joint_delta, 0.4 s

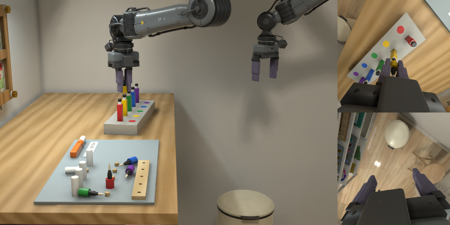R joints -58 12 -3 122 -8 -64 29, 80 -250 139, 0 0 -100, -17 -99 0, 94. L joints -14 1 2 99 -16 -85 174, 343 239 133, 0 0 -100, 37 93 0, 19. Torso joints 696. Base. Camera -761 1309 437, 63 -74 -25, -76 -65 0

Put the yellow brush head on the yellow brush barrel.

L505506493487508502500494 B500500500
